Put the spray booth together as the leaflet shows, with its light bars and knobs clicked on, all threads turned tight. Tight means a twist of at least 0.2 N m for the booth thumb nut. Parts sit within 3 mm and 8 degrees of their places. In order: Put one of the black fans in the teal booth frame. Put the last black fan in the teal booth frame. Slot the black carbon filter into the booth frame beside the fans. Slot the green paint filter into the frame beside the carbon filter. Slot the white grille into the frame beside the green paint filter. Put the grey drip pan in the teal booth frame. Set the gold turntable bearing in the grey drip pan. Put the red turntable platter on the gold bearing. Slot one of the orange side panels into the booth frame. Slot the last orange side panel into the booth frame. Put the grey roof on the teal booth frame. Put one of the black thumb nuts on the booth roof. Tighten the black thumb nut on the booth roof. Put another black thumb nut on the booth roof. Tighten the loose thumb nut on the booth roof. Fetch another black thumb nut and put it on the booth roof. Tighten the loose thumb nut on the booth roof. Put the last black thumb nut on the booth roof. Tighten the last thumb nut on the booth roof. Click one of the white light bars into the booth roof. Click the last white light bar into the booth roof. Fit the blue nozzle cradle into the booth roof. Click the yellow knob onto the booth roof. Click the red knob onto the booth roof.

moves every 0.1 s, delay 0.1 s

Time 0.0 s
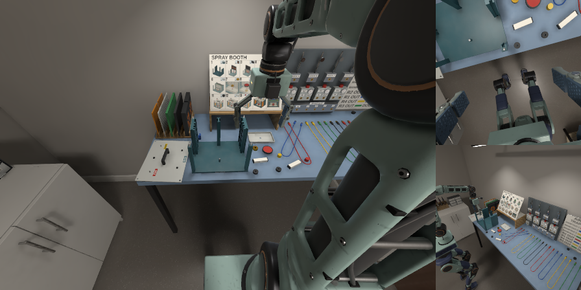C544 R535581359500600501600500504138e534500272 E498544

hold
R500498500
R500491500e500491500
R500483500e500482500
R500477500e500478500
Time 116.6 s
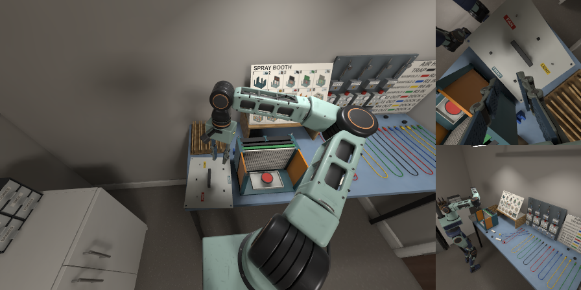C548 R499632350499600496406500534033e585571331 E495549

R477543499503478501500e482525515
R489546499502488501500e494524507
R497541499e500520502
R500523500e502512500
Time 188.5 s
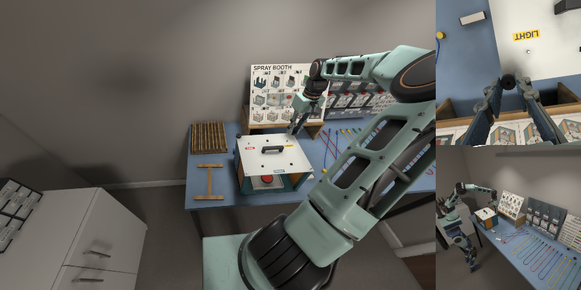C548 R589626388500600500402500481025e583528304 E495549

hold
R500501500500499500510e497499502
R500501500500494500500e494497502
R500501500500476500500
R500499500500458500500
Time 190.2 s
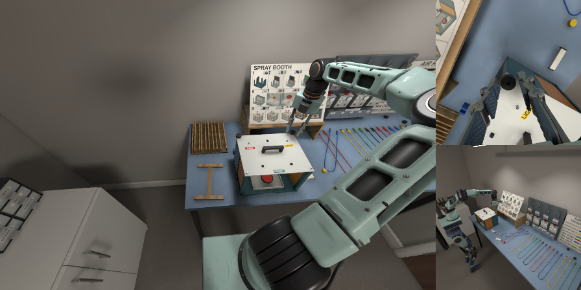C548 R589626387500600500583500444035e597540301 E495549

R500501500500447500500e510514499
R500501500500447500500
R500500500500448500500e508513500
R500500500500448500500
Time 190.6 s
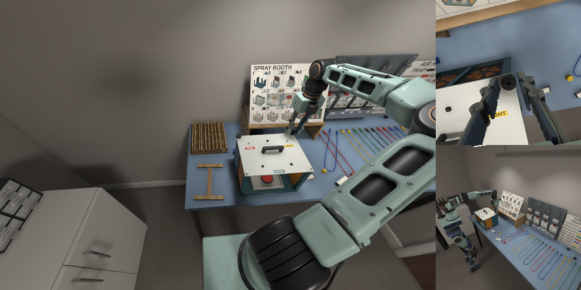C548 R589626387500600500597500523035e601546301 E495549

R500500500500447500500e507514500
R500500500500447500500
R500500500500447500500e506513500
R500500500500447500500
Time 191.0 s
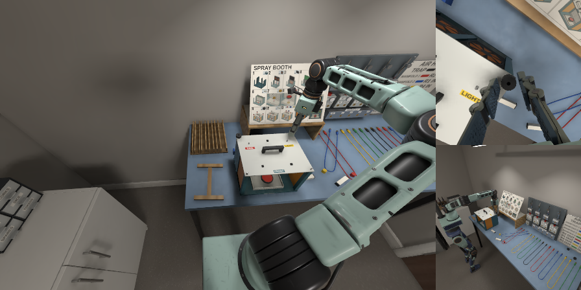C548 R589626387500600500551500586035e604552301 E495549

R500501500500447500500e505512501
R500501500500447500500
R500500500500447500500e504511501
R499500500500446500500
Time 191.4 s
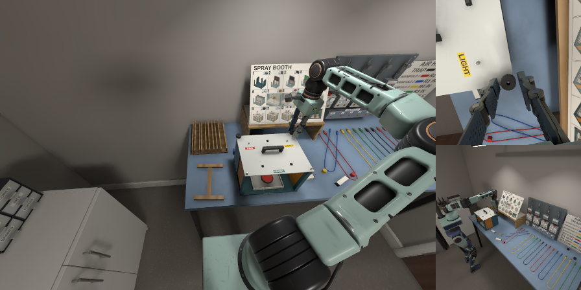C548 R589626387500600500473500596035e606557301 E495549

R500500500500447500500e503511501
R500500500500447500500
R500500500500447500500e503510501
R500500501500450500500
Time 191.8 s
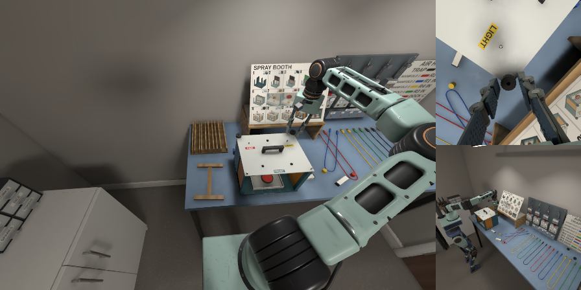C548 R589626387500600500412500547035e608561301 E495549

R500501501500469500500
R500500500500490500500
hold
hold
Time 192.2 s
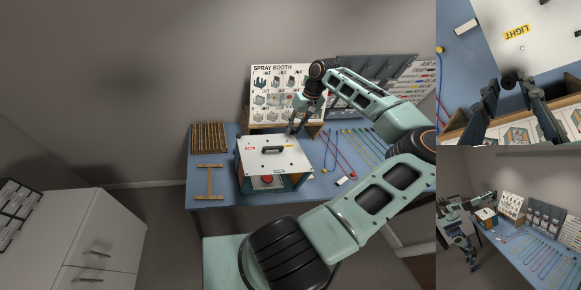C548 R589626388500600500400500501035e608564302 E495549

R500500500500501500478
R500500500500505500500
R500500500500523500500e500499499
R500500500500542500500
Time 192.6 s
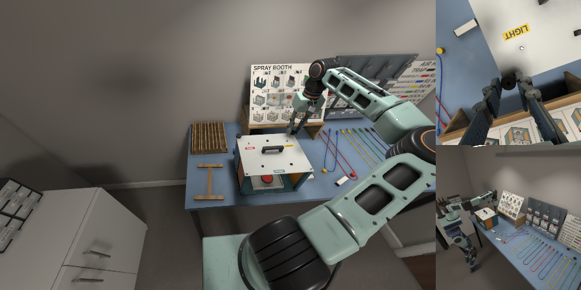C548 R589626387500600500400500504025e608563302 E495549

R500500500500551500500e498492498
R500500500500553500500
R500500500500553500500e497491499
R500500500500554500500
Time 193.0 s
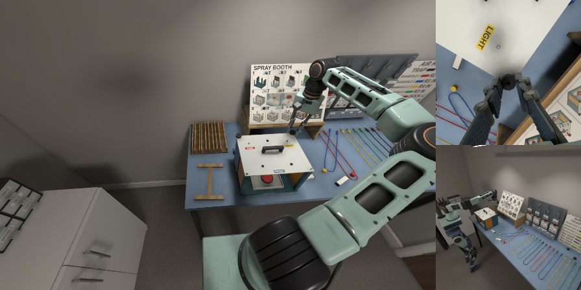C548 R589626388500600500427500568024e607560301 E495549

R500500500500554500500e497490499
R500500500500554500500
R500500500500553500500e496490499
R500500500500554500500
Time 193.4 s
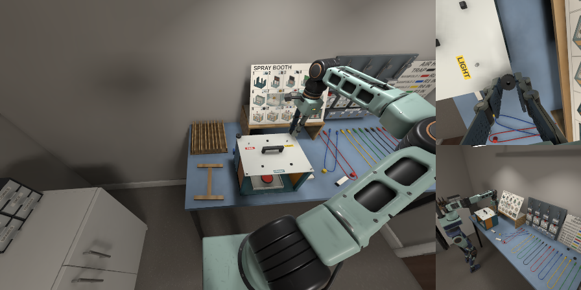C548 R589626387500600500500500600024e606556301 E495549

R500500500500554500500e494488500
R500500500500554500500
R500501500500554500500e494488501
R500501500499554500500
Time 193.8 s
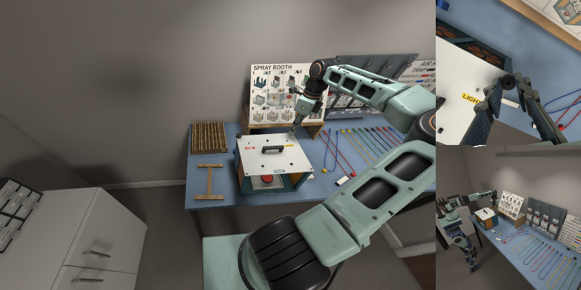C548 R589626387500600500573500568024e603550300 E495549

R500501500499554500500e492488501
R500501500500554500500
R500501500500553500500e492488501
R500501500499554500500
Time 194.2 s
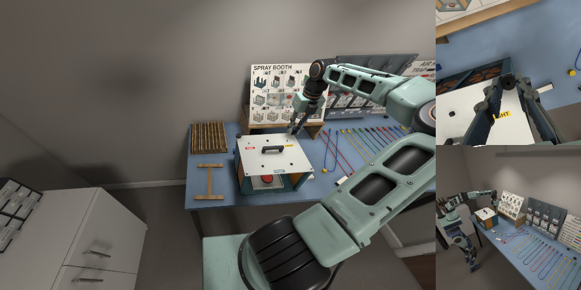C548 R589626387500600501600500493024e600544300 E495549

R500501500499553500500e490488502
R500501500500553500500
R500501500500554500500e490488502
R500501500500554500500
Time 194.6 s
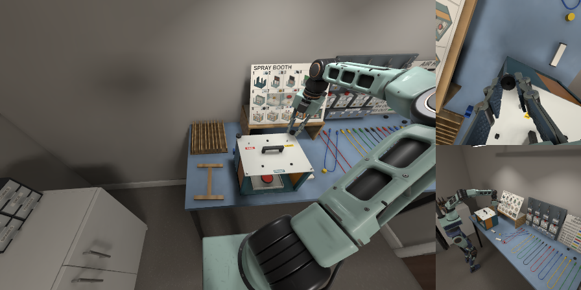C548 R589626388500600500564500423024e595539301 E495549

R500501500500553500500e488488503
R500501500499553500500
R500501500499553500500e488490504
R500501500499554499500
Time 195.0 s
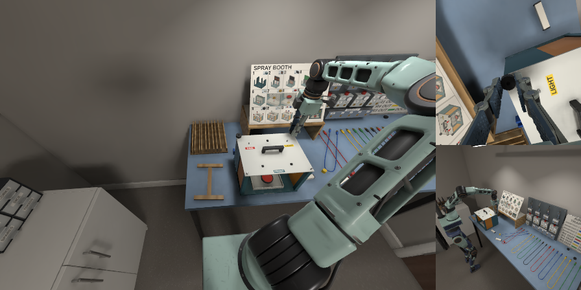C548 R589626388499600501487500401024e590533302 E495549

R500501500499554499500e486490505
R500501500499554500500
R500501500499554500500e486492505
R500501500499550500500e481490507
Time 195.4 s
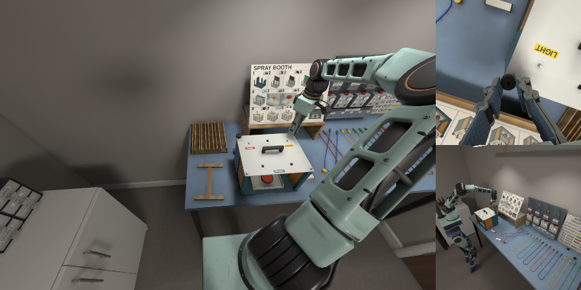C548 R589626388500600501419500442024e584528304 E495549

R500501500499531500500
hold
hold
R500501500500500500500
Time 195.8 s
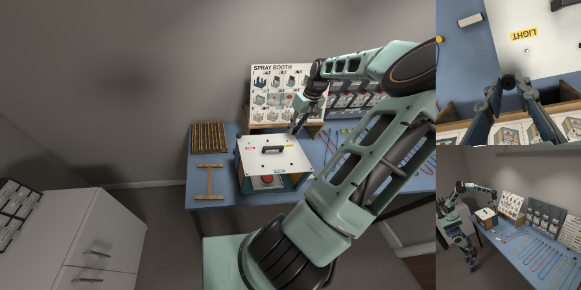C548 R589626388500600500401500486024e579525306 E495549

hold
hold
R500501500500498500511e497498502
R500501500500494500500e494497502
R500501500500477500500
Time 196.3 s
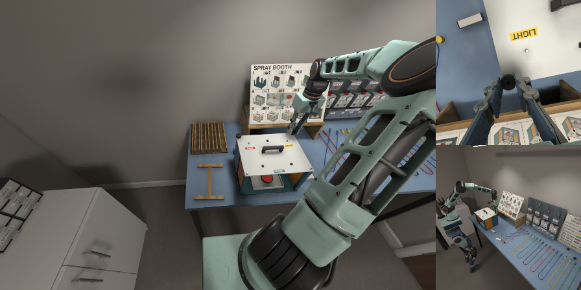C548 R589626388500600500401500486025e578525306 E495549

R500499500500459500500
R501499500500450500500
R500500500500447500500e513507496
R500501500500447500500
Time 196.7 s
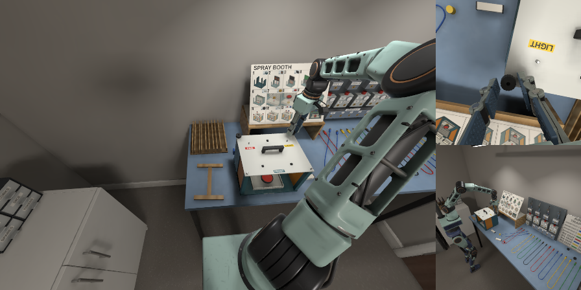C548 R589626388500600500422500438035e580526305 E495549

R500500500500447500500e515509495
R499500500500447501500
R500500500500447501500
R501500500500447500500e514511496
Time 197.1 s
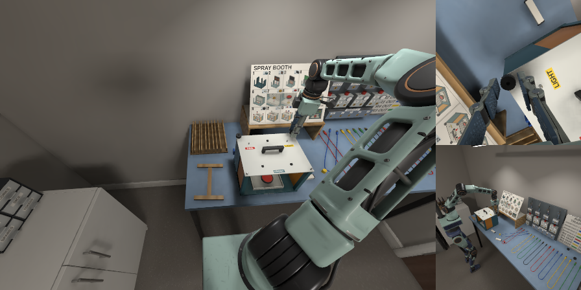C548 R589626387500600500491500400035e586530304 E495549

R500500500501447500500
R500501500500448500500e514513496
R500500500500447500500
R500500501500448500500
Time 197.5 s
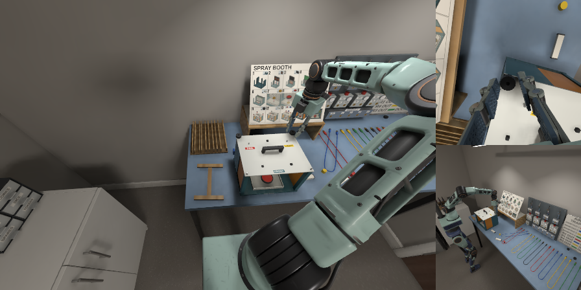C548 R589627387500600500566500425035e592535302 E495549

R500500500500447500500e512514498
R500500500500447500500
R501500500500448501500
R500500500500447500500e510514500
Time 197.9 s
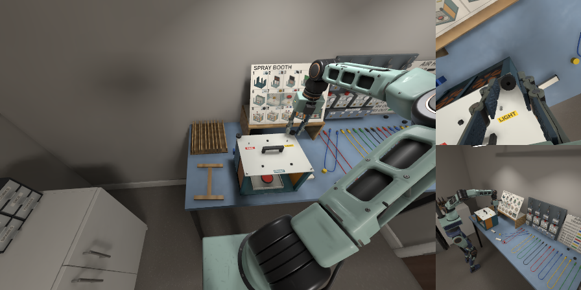C548 R589626387500600500600500495035e597541301 E495549

R499501500500447500500
R499501500500447500500e509514500
R500500500500447500500
R500500500500447500500e508514500
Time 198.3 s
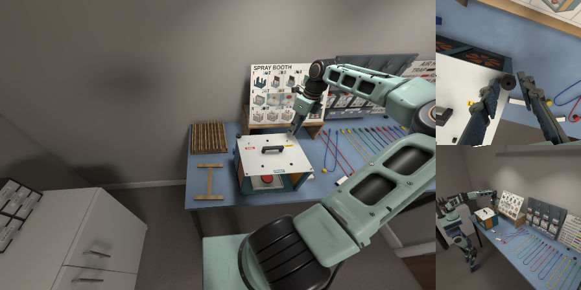C548 R589626387500600500573500569035e601547300 E495549

R500500500500447500500
R501500500500447500500e506513500
R500500500500447500500
R500501500500447500500e505511500
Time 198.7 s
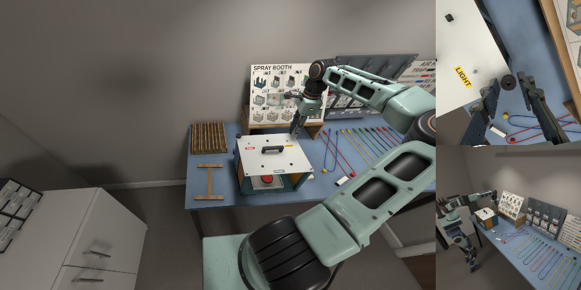C548 R589626387500600500501500600035e604552301 E495549

R500500500501447500500
R500500500500447500500e505513501
R500500500500447500500
R499501501500447500500e504513502
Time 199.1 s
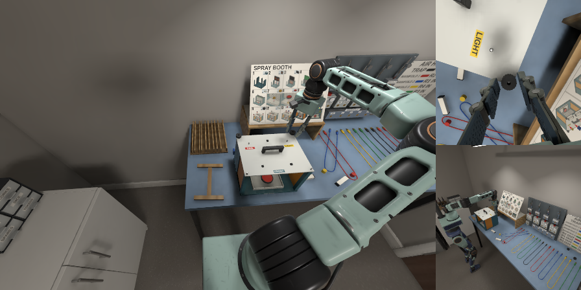C548 R589626387500600500428500570035e606557301 E495549

R500500500500451500500
R500500500500470500500
R500500500500490500500
hold
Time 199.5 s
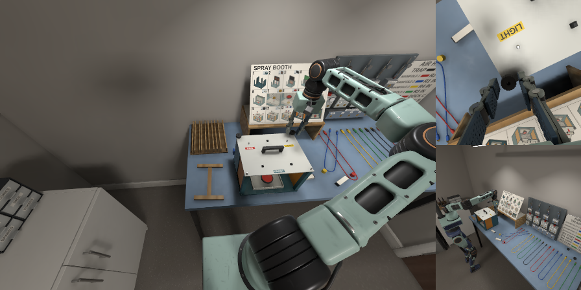C548 R589626387500600500401500511035e608561301 E495549

R500500500500500500500
hold
R500500500500500500478
R500500500500501500500
R500500500500505500500
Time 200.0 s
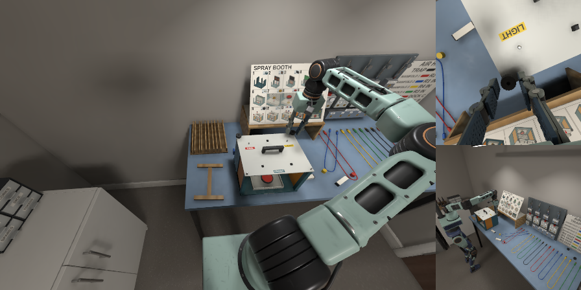C548 R589626387500600500400500509035e608561301 E495549

R500500500500523500500e499497499
R500500500500542500500
R500500500500551500500e497491499
R500500500500553500500
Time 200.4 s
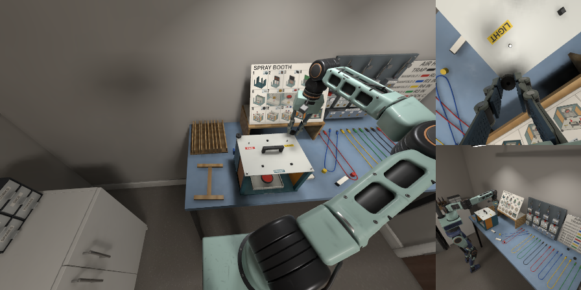C548 R589626387500600500409500542023e607559301 E495549

R500500500500553500500e496489499
R500500500500553500500
R500500500499554500500e495489500
R500500500499553500500
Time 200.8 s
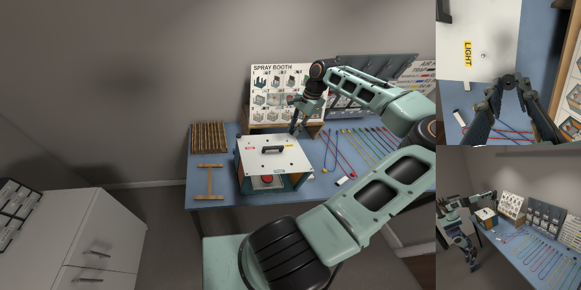C548 R589626387500600501468499595023e605554300 E495549

R500500500499554500500e494489501
R500500500499553500500
R500501500499553500500e493488501
R500501500499553500500
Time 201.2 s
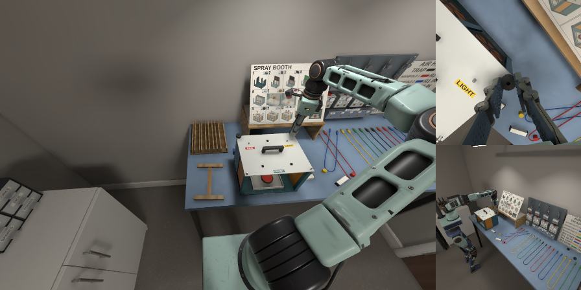C548 R589626387500600501547500588023e603549300 E495549

R500501500499554500500e492488501
R500501500499554500500
R500501500500553500500e491488502
R500501500500554500500
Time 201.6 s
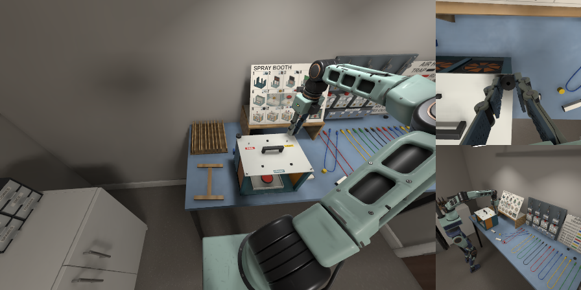C548 R589627388500600500596500527023e599543301 E495549

R500501500500553500500e490488502
R500501500500553500500
R500501500499553500500e488488503
R500501500499554500500
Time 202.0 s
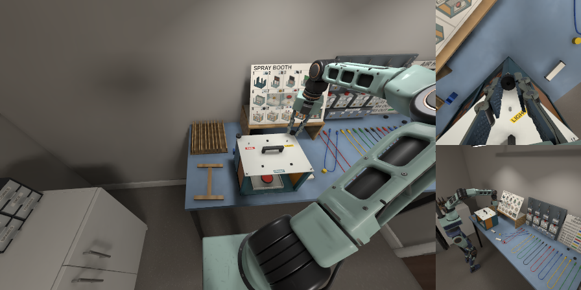C548 R589627388500600501585500448023e594537301 E495549

R500501500499553500500e488489503
R500501500499553500500
R500501500499554500500e487490504
R500501500499554499500
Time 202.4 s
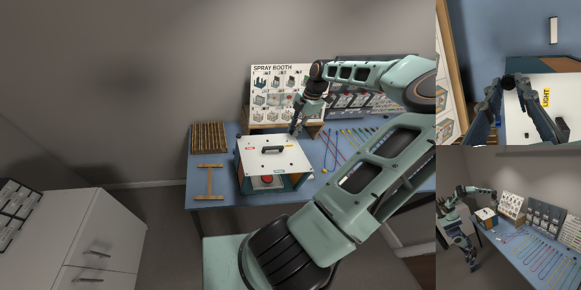C548 R589627388499600501521501402023e589532303 E495549

R500501500499553499500e487491505
R500501500499553500500
R500501500499553500500
R500501500499554500500e486493505
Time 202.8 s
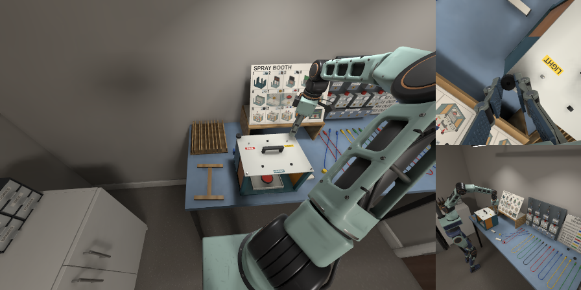C548 R589627388500600501443500418023e583528304 E495549

R500501500499554500500
R500501499499550500500
R500501499499531500500e485494506
hold
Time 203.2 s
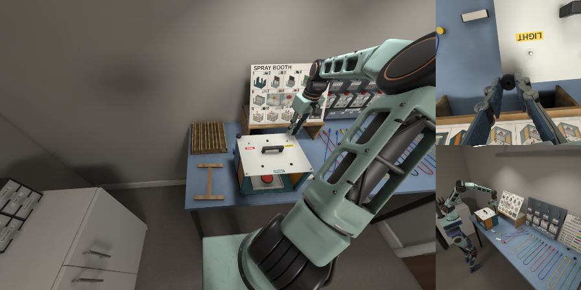C548 R589627388500600501401500483023e576524306 E495549

hold
hold
R500501499499499500512
R500501499500495500500e496499502
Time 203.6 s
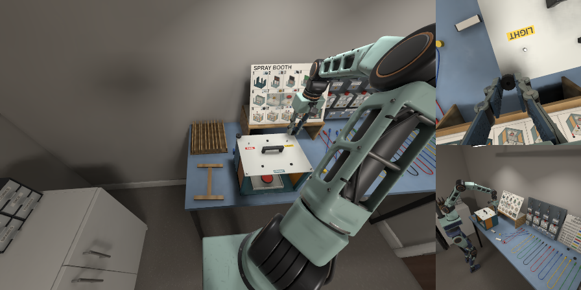C548 R589627388500600501400500493023e574523307 E495549

R500501499500477500500e498500501
R500501500499458500500
R500501500500449500500
R500500500500447500500e514505495
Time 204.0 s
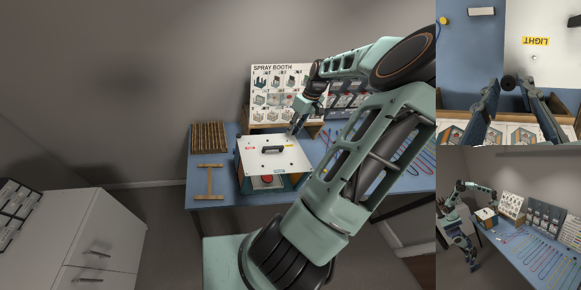C548 R589627388500600500412500452035e574523307 E495549

R500499500500447500500
R501500501500448500500
R500500500500447500500e515509495
R499500500500447501500
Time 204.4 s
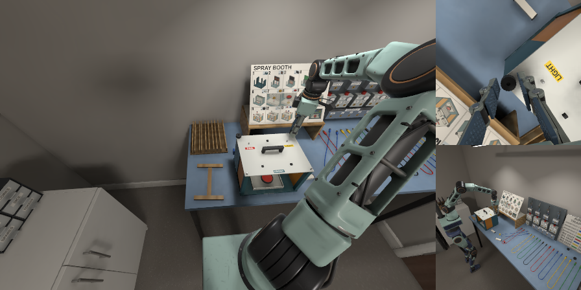C548 R589627387500600500473500404035e579526306 E495549

R501500500500448501500
R500500500500448500500e514510496
R500500500501447500500
R500500500500448501500
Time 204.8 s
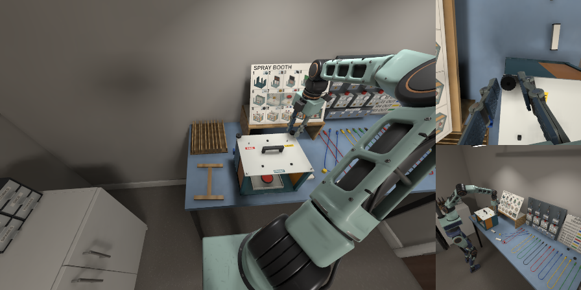C548 R589627387500600500551500414035e586530303 E495549

R500500500500448500500e514512498
R500501501500448500500
R500501500500447500500
R500500500500447500500e512513498
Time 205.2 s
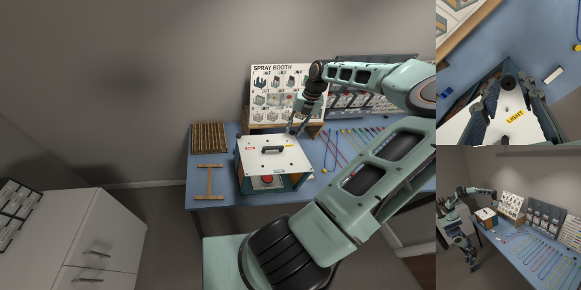C548 R589627388500600500597500476035e592535302 E495549

R499500500500447500500
R500500500500448500500e512514498
R500500500500448500500
R500501500500448500500
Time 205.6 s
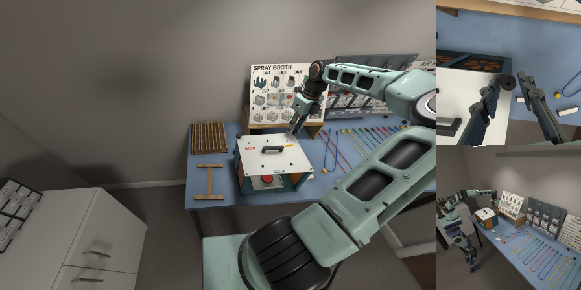C548 R589627387500600500585500553035e597541301 E495549

R500500500500448500500e510514499
R500500500500448500500
R500500500500448500500
R500500500500447500500e508514500
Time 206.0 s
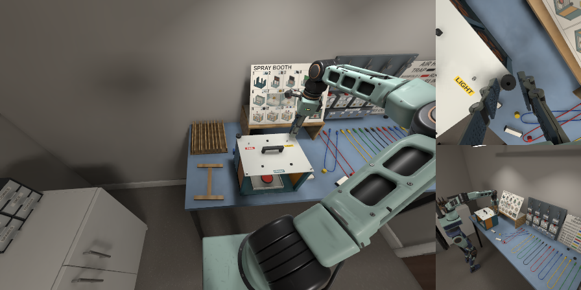C548 R589627387500600500522500598035e601546301 E495549

R500500500500447500500
R501501500500448500500
R500500500500448500500e506513500
R499500500500447500500
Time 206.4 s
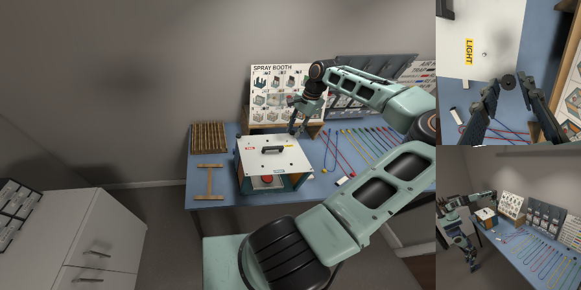C548 R589627387500600500445500584035e604551300 E495549

R500501500500447500500e505513501
R500500500500451500500
R500500500500470500500
R499500500500490500500
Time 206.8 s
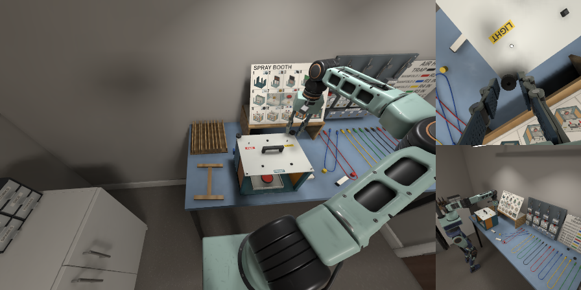C548 R589626387500600500403500525035e606557301 E495549

hold
hold
R500500500500501500478
R500500500500505500500
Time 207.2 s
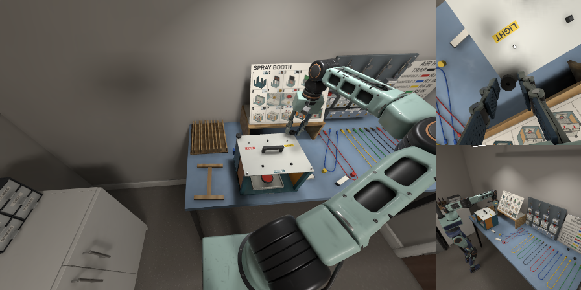C548 R589627387500600500402500522035e606557301 E495549

R500500500500522500500e500499500
R500500500500539500500
R500500500500548500500
R500500500500550500500e495489499
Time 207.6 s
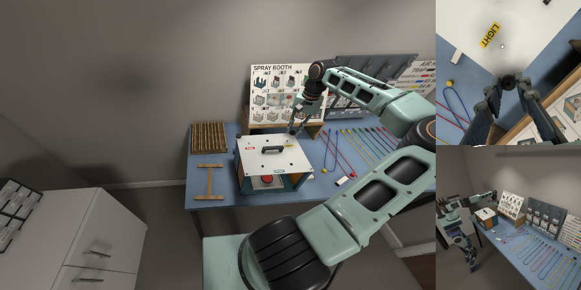C548 R589627387500600500419500559025e606556301 E495549

R500500500500551500500
R500500500500550500500e495489500
R500500500500551500500
R500500500500551500500e493488500
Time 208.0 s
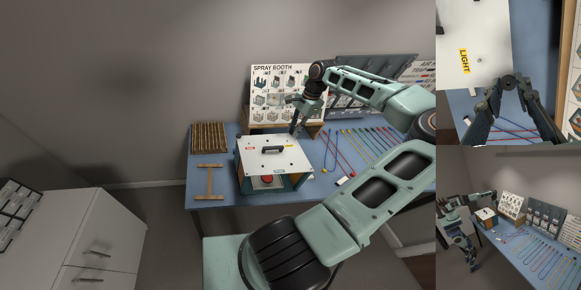C548 R589627387500600500483500599024e604551300 E495549

R500500500500550500500
R500500500500551500500e493488501
R500500500500551500500
R500500500500551500500e491488501
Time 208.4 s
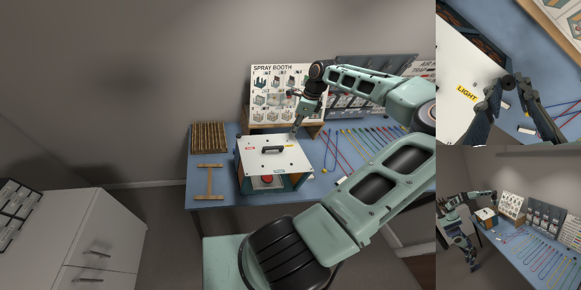C548 R589627387500600500557500582024e600545301 E495549

R500500500499551500500
R500500500499551500500e490488502
R500500500500551500500
R500500500500551500500e490488502
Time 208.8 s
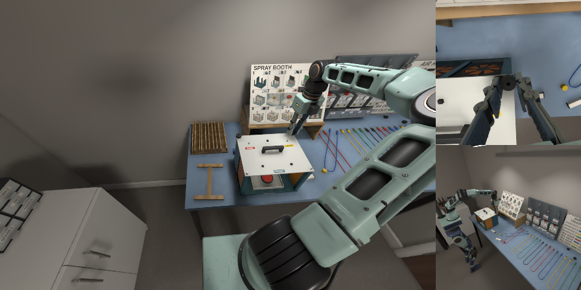C548 R589627387500600500598500520024e596539301 E495549

R500500500499552500500
R500500500499552500500
R500499500500551500500e488489502
R500499500500548500500
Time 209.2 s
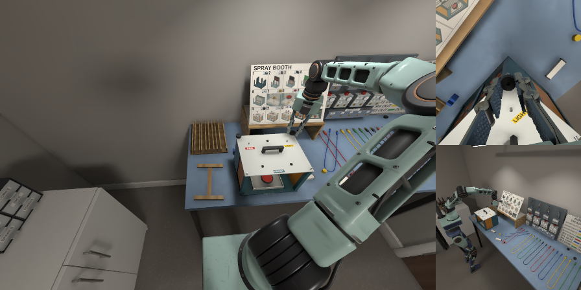C548 R589627387500600500584500446023e591534303 E495549

R500499500500531500500
hold
hold
hold
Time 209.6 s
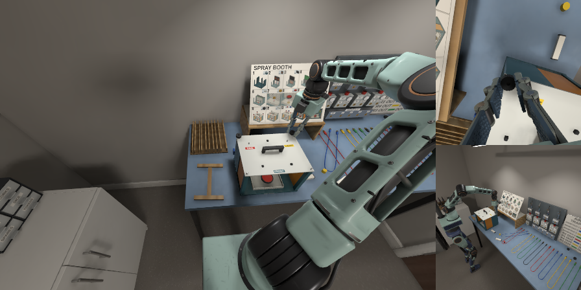C548 R589627387499600500560500420023e588531303 E495549

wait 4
R500498500500516499500e497497500
R500498500500531499500
R500499499500537500500
R500499499500534500500
